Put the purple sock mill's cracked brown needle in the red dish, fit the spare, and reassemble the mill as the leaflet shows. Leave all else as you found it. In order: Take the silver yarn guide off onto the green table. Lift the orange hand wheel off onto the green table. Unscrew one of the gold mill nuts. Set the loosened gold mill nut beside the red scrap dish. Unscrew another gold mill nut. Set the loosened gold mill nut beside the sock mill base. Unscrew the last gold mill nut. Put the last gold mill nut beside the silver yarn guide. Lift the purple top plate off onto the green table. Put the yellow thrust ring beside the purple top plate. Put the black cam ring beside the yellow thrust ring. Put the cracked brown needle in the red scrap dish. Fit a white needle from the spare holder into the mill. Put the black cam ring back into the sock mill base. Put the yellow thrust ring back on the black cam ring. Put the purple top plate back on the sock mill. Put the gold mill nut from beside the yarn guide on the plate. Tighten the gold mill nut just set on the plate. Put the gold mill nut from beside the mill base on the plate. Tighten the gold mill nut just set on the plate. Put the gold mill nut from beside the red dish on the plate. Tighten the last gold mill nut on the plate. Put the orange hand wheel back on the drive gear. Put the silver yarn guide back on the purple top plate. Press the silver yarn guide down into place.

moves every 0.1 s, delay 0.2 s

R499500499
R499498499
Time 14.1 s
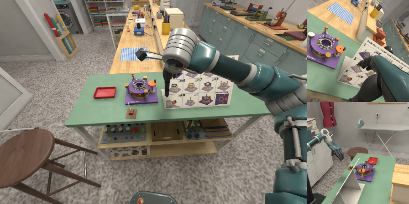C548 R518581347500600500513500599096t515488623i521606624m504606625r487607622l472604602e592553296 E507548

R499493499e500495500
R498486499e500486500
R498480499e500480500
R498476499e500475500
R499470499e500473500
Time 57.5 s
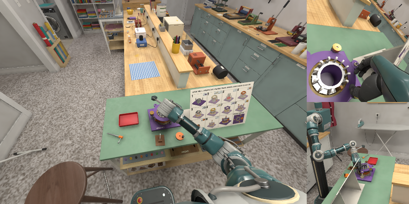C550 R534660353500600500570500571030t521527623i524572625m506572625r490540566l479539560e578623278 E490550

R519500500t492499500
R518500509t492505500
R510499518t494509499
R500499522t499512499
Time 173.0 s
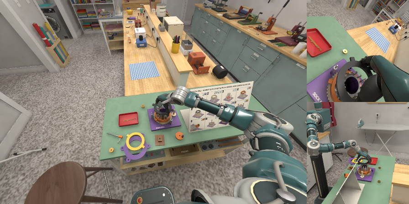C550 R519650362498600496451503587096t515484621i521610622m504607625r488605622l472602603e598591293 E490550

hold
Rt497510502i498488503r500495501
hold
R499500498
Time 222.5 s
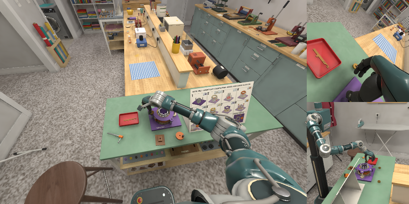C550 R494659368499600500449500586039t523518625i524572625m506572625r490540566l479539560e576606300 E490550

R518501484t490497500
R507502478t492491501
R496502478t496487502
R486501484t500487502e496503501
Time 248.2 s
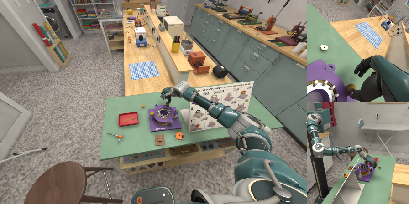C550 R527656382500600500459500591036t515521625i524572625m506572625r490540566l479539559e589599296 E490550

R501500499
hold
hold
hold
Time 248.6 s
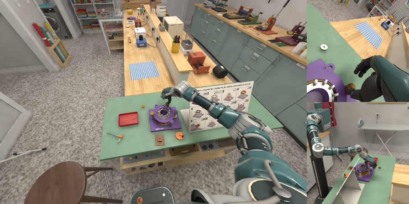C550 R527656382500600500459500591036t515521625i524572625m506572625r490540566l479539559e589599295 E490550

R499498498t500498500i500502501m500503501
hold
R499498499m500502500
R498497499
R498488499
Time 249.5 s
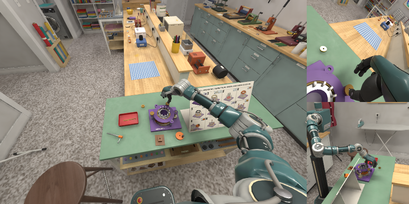C550 R527652382500600500460500591040t515519625i524574626m506574625r490540566l479539559e590598296 E490550

R443509506500521500500
R435520507500522500500e436519519
R435527507500521500500e430516516
R439534506500520500500e427513511
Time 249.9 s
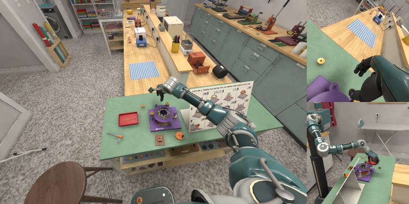C550 R512650385500600500480500598040t515519625i524574626m506574625r490540566l479539559e577602302 E490550

R445538505501519500500e427510506
R460536503501514499500
R476529501501509499500
R491517500
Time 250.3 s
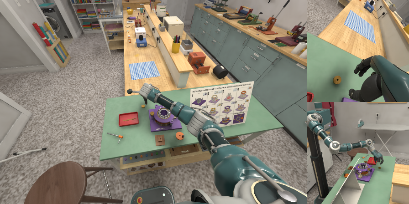C550 R489662388500600499508501600040t515519625i524574626m506574625r490540566l479539559e549607306 E490550

hold
hold
hold
R499500498
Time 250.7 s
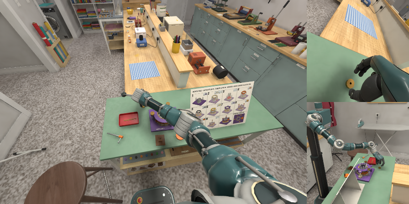C550 R483670388500600500516500599040t515519625i524574626m506574625r490540566l479539559e539608306 E490550

R500504498
R501510499
R502515499
R500516499
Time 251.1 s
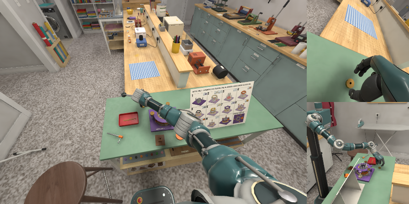C550 R483671388500600500516500599040t515519625i524574626m506574625r490540566l479539559e539609306 E490550

R500516498
R499514498
R500510498
hold
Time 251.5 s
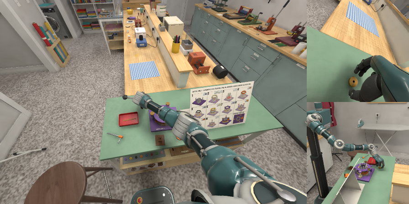C550 R483677388500600500516500599040t515519625i524574626m506574625r490540566l479539559e537610305 E490550

hold
hold
hold
hold
R499500499
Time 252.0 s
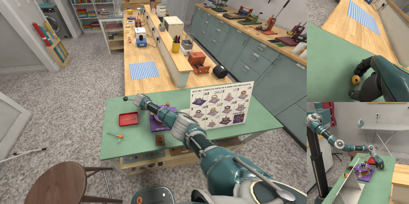C550 R483680388500600500516500599040t515519625i524574626m506574625r490540566l479539559e536610304 E490550

R498500499
R498499499
hold
hold
hold
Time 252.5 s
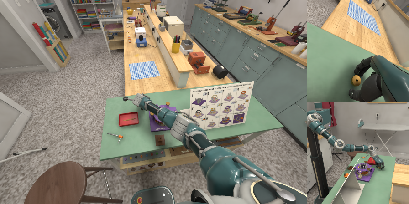C550 R483680388500600500516500599040t515519625i524574626m506574625r490540566l479539559e535610304 E490550

Rt500507499i500493499m500495500
Rm500489500
Rt500506500i500494500
Rt500503500i500496500m500495500
Rt500503500i500496500m500498500
Rt500504500i500496500m501500500
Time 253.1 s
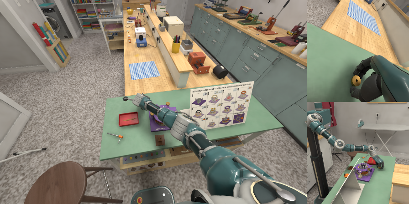C550 R483680388500600500516500599025t515526624i524568625m506565625r490540566l479539559e535610304 E490550

Rt500505499m500497499
Rt501518494i499492497m499491496r500500498l500500498
Rt503529489i498487495m499485493r500500497
Rt503527490l501500497
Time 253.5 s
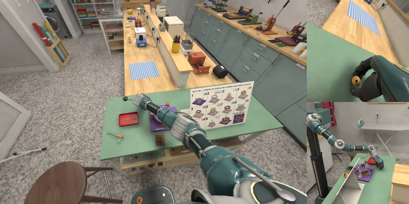C550 R483680388500600500516500599022t515527625i524564626m507565625r490540566l479539559e535610304 E490550

R499495499i498487496m500484494r500500497
R499487499t502526490r500500497l501500497
R500481499t502524491i498488496m499486494
R501480499500500501500t501522493i498491497m498488495r499500497l500500498
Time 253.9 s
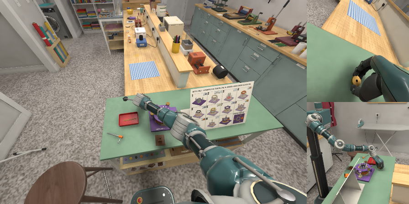C550 R483680388500600500516500599018t516530624i524563625m507564625r491540563l480539557e535610304 E490550

R501485498t501518495i498493498m499490496l500500498
Rt501515495i498494498m499491496r500501497
R499498499t501513496i499495498m500492497r500501498l500501498
Rt501512497i499495499m500493498r500501498
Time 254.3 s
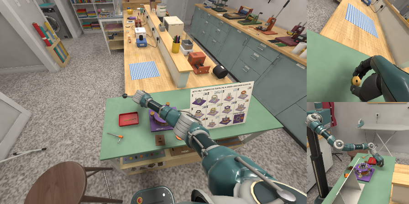C550 R483672388499600500516500599019t516529624i524563625m506563625r490540559l479539553e539609305 E490550

Rm500493497r499501499
R500497498500501500500t501516495i499493498m500490496l500501499
R502487496500502500500m500491496r500501499
R506475494500505499500t500514496i499494498m500492497r500501499l500501499e512495504
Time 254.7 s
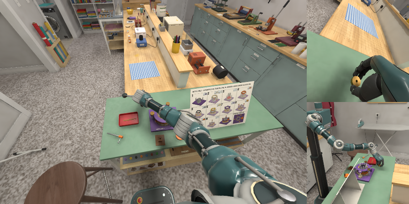C550 R483672388499600500516500599019t516529624i523563625m506564625r490541557l479540552e539609305 E490550

R515461486500508499500i499495498r500502499
R525454478500512500500l500501500
R536454470500514500500i499494498
R542460465500515499500t501515495m499491496
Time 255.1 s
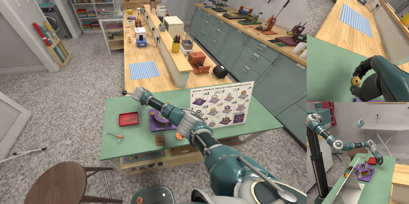C550 R486664386500600500522500598019t516529624i524563625m507563625r490542556l478541551e544608306 E490550

R546466461499515499500t501517495i499493498m499490496e541501489
R547472460499515499500e541501487
R549479459499516499500t501519495i499492498m500489496e540502483
R550486458499516499500t501519494m500489495e539504479
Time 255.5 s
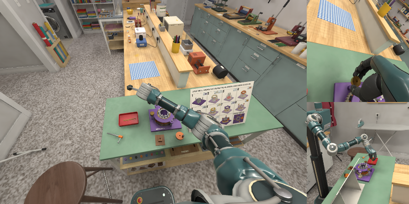C550 R504646371500600501543499590019t516529624i524563625m506563625r490543556l478542551e565610301 E490550

R550495458499516499500e538504475
R546505461499516499500t500516495i499493498m500490496e535505473
R536518469499513499500t500515495i499494498m500491496
R524528479499509499500t500513496i499495498
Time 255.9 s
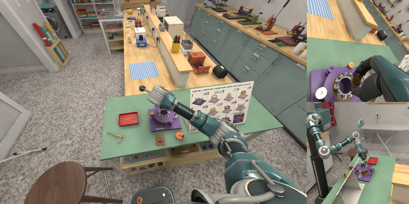C550 R522641357500600501559499581019t516529624i524563625m506563625r490543556l478542551e576611294 E490550

R512530489499505500500i499496499m499492497
R504525495i499496499
R500515498t501517495i499495498m499491496
Ri499494498
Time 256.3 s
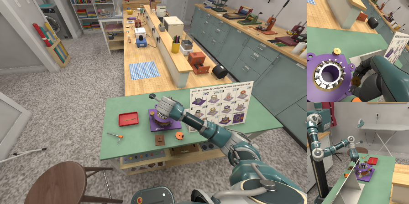C550 R532651348501600500570500572019t515528624i524562625m507563625r490543556l478542551e584614285 E490550

Rm500490496
Rt501519494i499493498
Rt501520494m500489496
R499499496
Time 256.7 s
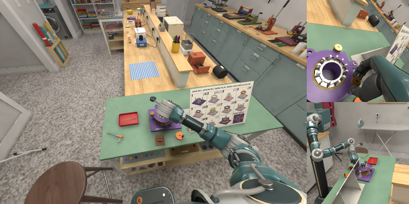C550 R533655348501600499570500571019t515529624i524563625m506563625r490543556l478542551e584615283 E490550

R498500492500500499500t501519494
R498501488t501518495
R497501487499500499500t501516495m499489495
R498501490i499494498m499490495
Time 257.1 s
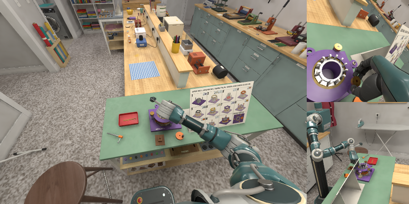C550 R533655347501600499570500571019t515529624i524563625m506564625r490543556l478542551e584616283 E490550

Rt501515496m500490496
R499500498i499495499
Rt500516495
hold
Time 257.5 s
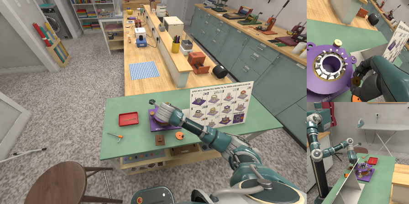C550 R532655344502600499570500571019t516529624i524563625m506563625r490543556l478542551e584616282 E490550

Rt500514496m499491496
R500499500t500513496
R501499501499500500500
R501499501i499496499m500492497
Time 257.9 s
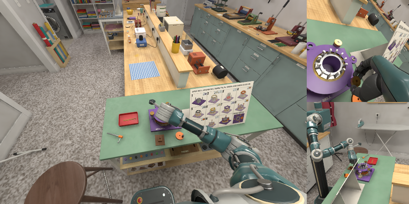C550 R532655343502600498570500571019t515529624i524563625m507563625r490543556l478542551e584616282 E490550

Ri499495498
Rt501515495m500491496
Rt501516496i499494498
Rt501517495m499490495
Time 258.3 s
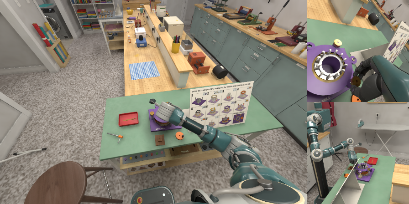C550 R533655344502600497570501571019t515529624i524563625m506563625r490543556l478542551e584616282 E490550

R499500499501501500500t501520494i499492498m499488495
R499500499501503500500
R499500499502505500500
R500500499502505500500t501519494i499493498m500489496
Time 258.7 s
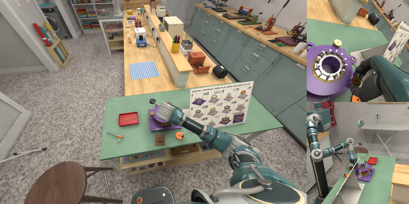C550 R533655344502600498570500571019t515529624i524562625m506563625r490543556l478542551e584616282 E490550

R500501498501504500500t501518495i499494498m500490496
R500503499t501517495
R499504499t500516495
R499504499t500515496i499495498m500491496
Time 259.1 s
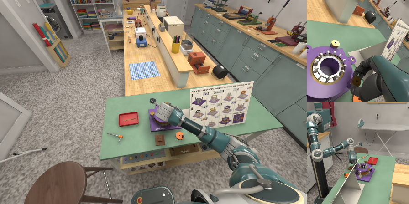C550 R533656344501600500575499567019t515529624i524562625m506563625r490543556l478542551e583617282 E490550

R499504499t500514496
R499504499501500500500
R499504499i499495499e502498500
Rt501516495m500490496
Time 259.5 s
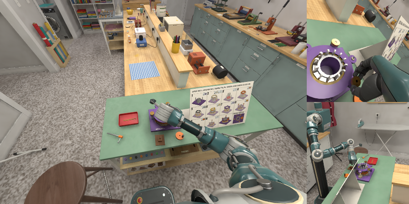C550 R533658344501600500575499566019t515528624i524562625m506563625r490543556l478542551e582618281 E490550

R499499499t501517495i499494499
Ri499494498
hold
hold
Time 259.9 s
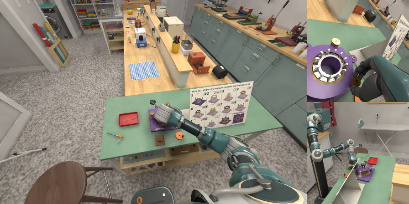C550 R533659344501600500575499566019t515529624i524562625m506563625r490543556l478542551e583617282 E490550

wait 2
Rt500513497i499496499m500492497
Rt500504499i500499500m500497499
Rt500499500i500501500m500501500
Rt500499500i500501500m500501500
Rt500499500i500502500m500502500
Rt500498500i500502500m500502500
Rt500495500i500506500m500507500r500499501l500499501
Rt500494500i500507500r500500503l500500503
Rt500496500r500498506l500499504
Rt500499500r500499503l501497504
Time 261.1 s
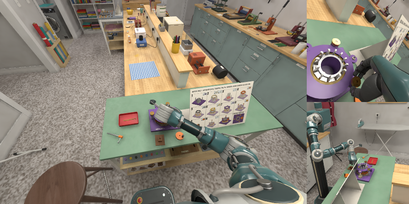C550 R533658344501600500575499566027t515525624i524566625m506567625r490543556l478542551e583617282 E490550

R500500500r500497504l501498505
R502500509500500501500r500498504
R505500519
R509500521l500500502
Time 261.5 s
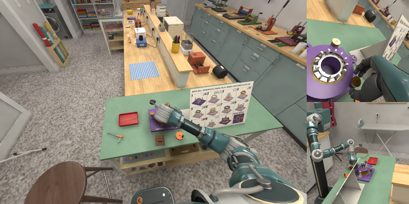C550 R533659345501600500575499566035t515521624i524572625m506572625r490540562l478539557e583617282 E490550

R513500517r500501502
R519499508t500507499
R522499498t498508499
R517499486t495508499
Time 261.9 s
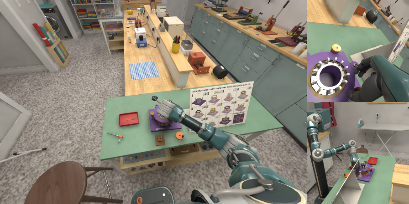C550 R537659352500600500575500566040t518516625i524572625m506572625r490540565l478539560e584615283 E490550

R508500477
R495501476t493499500
R485501482t495495501
R480500493t498495501
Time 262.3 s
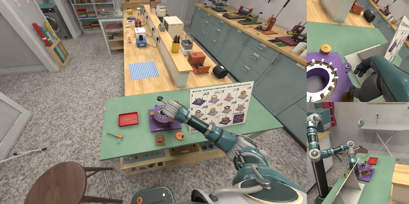C550 R542658349500600500575500566029t517528623i524572625m506572625r490540566l478539560e588615279 E490550

R479500502t501494501
R485500511t504496501
R491499517t507498501
R502499519t509502500
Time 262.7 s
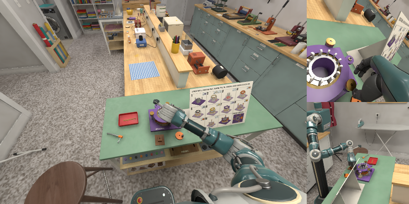C550 R536659345501600500575500566034t508522624i524572625m506572625r490540566l478539560e585617280 E490550

R511499517t508506500
R520499508t505508499
R523499498t501509499
R517499485t498507499
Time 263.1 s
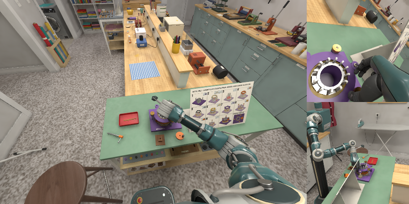C550 R537659352500600500575500566041t518516625i524572625m506572625r490540566l478539560e584616282 E490550

R507500477t494503499e515497489
R495500477t493499500
R485501482t493494501
R479501492t495491502
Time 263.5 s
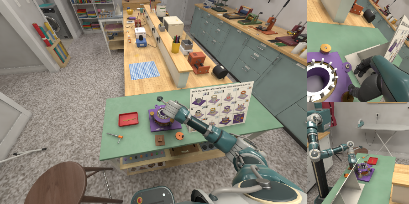C550 R542659348500600501575500566028t521529623i524572625m506572625r490540566l478539560e588615279 E490550

R478501501t499489502
R483500510t503489502
R490500517t507493501
R502500519t509499501
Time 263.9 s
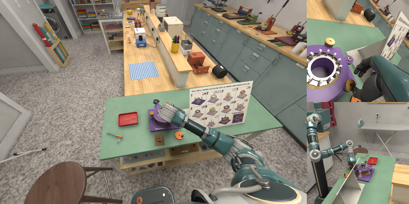C550 R536659345501600500575500566033t507524623i524572625m506572625r490540566l478539560e584617280 E490550

R511499517t508503500
R520499507t504506500
R522499497t501508499
R517499485t497507499
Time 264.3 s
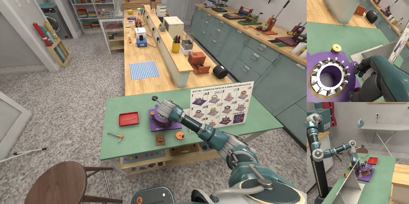C550 R536659352500600500575500566043t517513625i524572625m506572625r490540566l478539560e583617283 E490550

R508500477t492505500e515496489
R495501476t490499500
R485502481t490495501
R479501492t494491501
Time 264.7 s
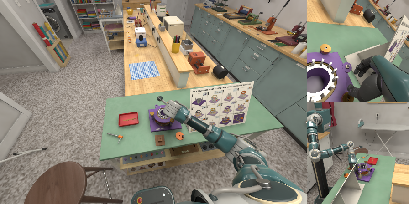C550 R542659349500600501576500566029t522528623i524572625m506572625r490540566l478539560e588615279 E490550

R478501501t498490502
R483500511t502491501
R491500517t506495501
R502499519t508499501
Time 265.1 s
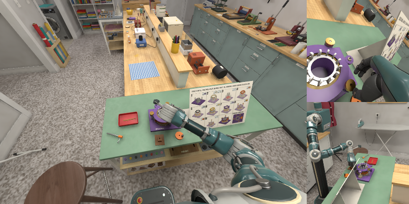C550 R536659345501600500575500566034t507523624i524572625m506572625r490540566l478539560e585617280 E490550

R511499516t508504501
R519499508t506508500
R522499498t503512499
R518499486t498513499
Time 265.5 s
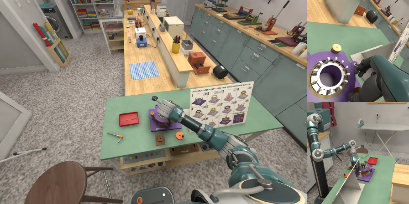C550 R537659352500600500575500566046t517511625i524572625m506572625r490540566l478539560e584616282 E490550

R509500477t493509499e516496489
R496501476t490502500
R486501481t491497500
R486501489t493493501
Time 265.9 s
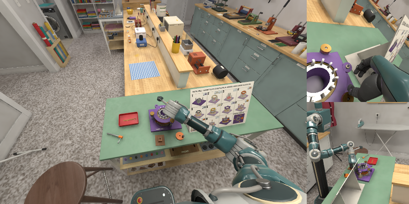C550 R542659348500600500575500566028t522528624i524572625m506572625r490540566l478539560e588615279 E490550

Rt497491501
Rt500490501
Rt503493501
Rt504495501
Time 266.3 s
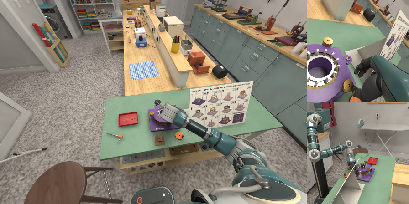C550 R539659344501600500575499566031t510526624i524572625m506572625r490540566l478539560e587616279 E490550

R495499500
R488499503t503499500
R485499508t503500500
R488499514t505502500
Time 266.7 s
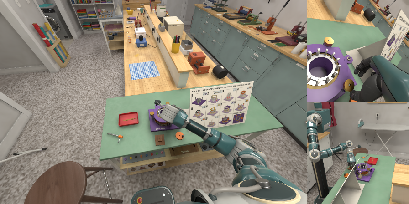C550 R538659344500600500575500566038t513518625i524572625m506572625r490540566l478539560e587616279 E490550

R497500517t504504500
R507499517t503506500
R515499511t501506499
R521499502t499506499
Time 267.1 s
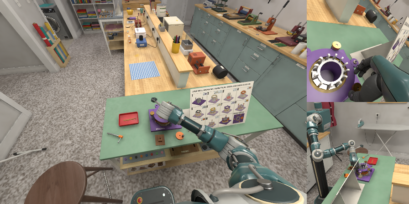C550 R535659350500600500575500566041t517516625i524572625m506572625r490540566l478539560e582617283 E490550

R519499491t497506499
R513500480t495504500
R501501476t493500500e511498490
R489501479t493497501
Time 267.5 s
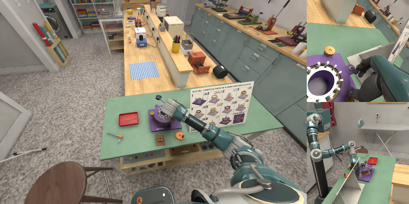C550 R541659352500600500575500566033t521524624i524572625m506572625r490540566l478539560e586615281 E490550

R482500488t496494501
R478501496t499493501
R481500505t502492501
R486500514t506493501
